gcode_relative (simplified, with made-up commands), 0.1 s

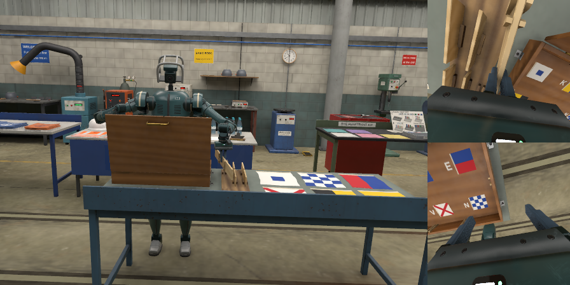R 367 -289 230, -1 -1 -100, 0 -100 1, 110. L 520 402 141, 2 0 -100, 16 -99 0, 9. Base. Camera 2500 333 663, -98 0 -20, 0 100 3

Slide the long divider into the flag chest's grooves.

T2 G91 G1 X-4.2 Y-5.4 Z0.4 A0.1 B0.1 C3.6 S0.0
